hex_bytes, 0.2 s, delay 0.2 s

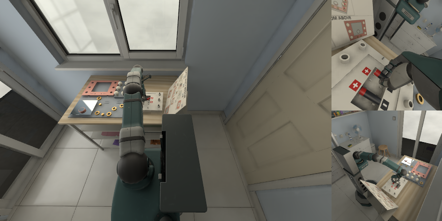R -178 700 678, 11 99 9, -3 9 -100, 12, tips 15 33 124, 22 60 125, 4 60 126. Base. Head -90 52. Camera 1528, 0 79 62, 100 0 0

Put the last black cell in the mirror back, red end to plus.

7EE80E88C7FC7EC7F7FFF8037E080D7FF8128067FE80C801800800800800800
